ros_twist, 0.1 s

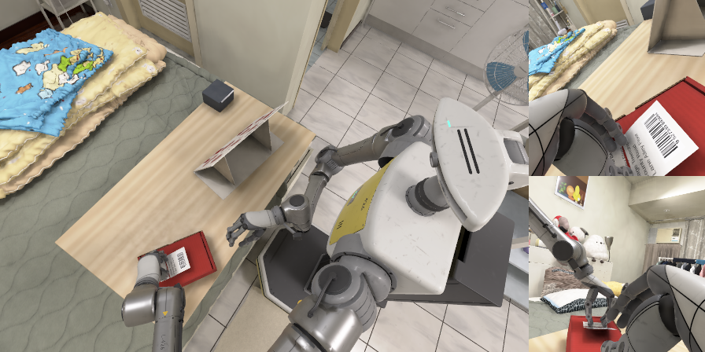R 352 223 304, 19 70 -68, 74 36 57, 24, tips 15 30 134, 26 71 135, 7 71 135, -11 43 71. L 520 413 208, -5 -10 -99, -85 53 -1, 26, tips 15 -28 135, 25 -70 135, 7 -72 136, -11 -70 131. Base. Camera 271 349 1140, 15 -41 -90, -83 -54 11

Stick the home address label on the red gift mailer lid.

right_twist: {linear: {x: 0.000, y: 0.000, z: 0.000}, angular: {x: 0.00, y: 0.00, z: 0.00}}
right_gripper: {position: 0.024}
right_thumb: {thumb_x: 0.000, thumb_y: 0.000, thumb_z: 0.000}
right_index: {index_x: 0.000, index_y: 0.000, index_z: 0.000}
right_middle: {middle_x: 0.000, middle_y: 0.000, middle_z: 0.000}
right_ring: {ring_x: 0.000, ring_y: 0.000, ring_z: 0.000}
left_twist: {linear: {x: 0.004, y: 0.000, z: 0.039}, angular: {x: 0.00, y: 0.00, z: 0.00}}
left_gripper: {position: 0.035}
left_thumb: {thumb_x: 0.000, thumb_y: -0.010, thumb_z: -0.010}
left_index: {index_x: 0.000, index_y: 0.000, index_z: 0.000}
left_middle: {middle_x: -0.009, middle_y: 0.010, middle_z: -0.010}
left_ring: {ring_x: 0.000, ring_y: 0.000, ring_z: 0.000}
cmd_vel: {linear: {x: 0.000, y: 0.000}, angular: {z: 0.00}}
